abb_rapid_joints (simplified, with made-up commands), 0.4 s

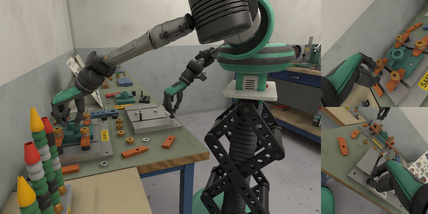R joints 60 22 -96 123 21 -69 59, 283 122 61, 6 4 -100, 66 75 7, 1, tips 15 38 124, 24 53 125, 7 55 125, -10 41 60, -21 40 54. L joints 51 97 -68 105 54 -37 55, 453 531 131, 11 3 -99, -91 -40 -11, 19, tips 15 -29 125, 23 -64 125, 6 -64 125, -10 -40 65, -21 -39 59. Torso joints 344. Base. Camera -64 906 381, 44 -84 -33, -89 -46 -1
T_ROB_R: MoveAbsJ [60.1,21.6,-95.6,122.6,21.1,-68.9,58.8], v10, fine, tool0;
T_ROB_R: g_MoveTo 1.4;
T_ROB_R: Set_thumb [15.3,37.8,124.1];
T_ROB_R: Set_index [24.1,53.3,125.4];
T_ROB_R: Set_middle [6.5,55.0,125.0];
T_ROB_R: Set_ring [-9.5,41.3,60.1];
T_ROB_R: Set_little [-21.2,40.1,54.3];
T_ROB_L: MoveAbsJ [51.0,97.5,-68.0,105.0,53.9,-36.8,55.3], v10, fine, tool0;
T_ROB_L: g_MoveTo 19.4;
T_ROB_L: Set_thumb [15.3,-29.5,124.7];
T_ROB_L: Set_index [23.3,-64.0,125.3];
T_ROB_L: Set_middle [6.4,-63.8,125.3];
T_ROB_L: Set_ring [-9.6,-39.9,65.5];
T_ROB_L: Set_little [-21.4,-38.9,59.5];
Set_torso [344.3];
Set_base [0.0,0.0,0.0];

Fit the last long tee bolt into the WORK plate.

T_ROB_R: g_MoveTo 0.0;
T_ROB_R: Set_thumb [15.1,42.3,123.4];
T_ROB_R: Set_index [22.8,50.3,124.7];
T_ROB_R: Set_middle [6.2,52.5,124.6];
T_ROB_R: Set_ring [-9.6,41.5,60.0];
T_ROB_R: Set_little [-20.9,40.1,54.2];
T_ROB_L: MoveAbsJ [51.9,92.6,-66.4,100.3,45.9,-49.8,71.4], v100, fine, tool0;
T_ROB_L: g_MoveTo 19.3;
T_ROB_L: Set_thumb [15.5,-29.5,124.7];
T_ROB_L: Set_ring [-9.6,-39.6,65.0];
T_ROB_L: Set_little [-21.6,-39.1,59.1];
Set_base [-0.1,0.0,0.0];
